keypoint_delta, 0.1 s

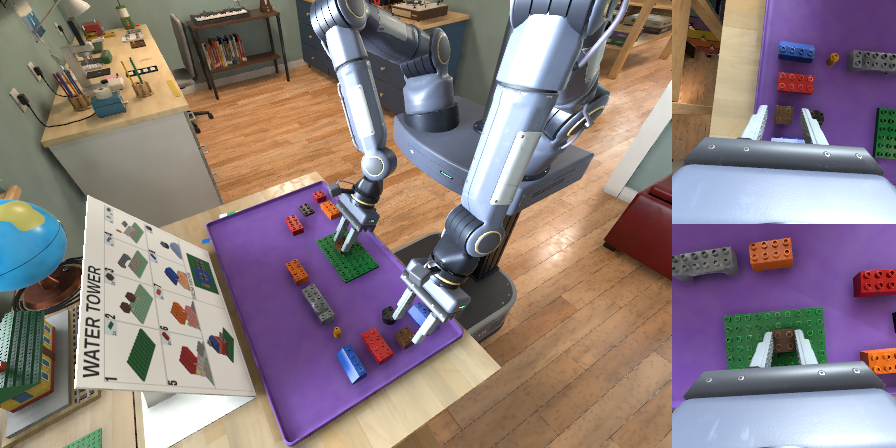R -24 591 558, -42 88 -22, -48 0 88, 30. L 101 562 307, -42 87 -24, -51 0 86, 47. Base. Camera 625, -5 69 73, 100 7 0

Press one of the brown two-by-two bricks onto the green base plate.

R499509500497501511508501491 L499500500501501499501501499 B500500500
